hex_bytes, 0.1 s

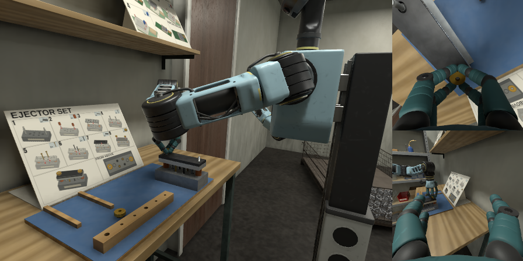R 109 69 1186, -82 7 -56, -56 -2 83, 112, tips 19 -66 131, 19 66 131, -19 66 131, -19 -66 131. L -99 242 803, 0 100 0, -90 0 -44, 0, tips 19 7 130, 19 -8 130, -19 -10 130, -19 10 130. Base. Camera 1226, 1 20 98, 100 -4 0

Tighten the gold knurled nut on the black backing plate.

8008008008008008000008008008008008008008008008008008008008008008007FE801AAEFFF7FD7EE7FA80080D7FA8008008008007F47FA800800800
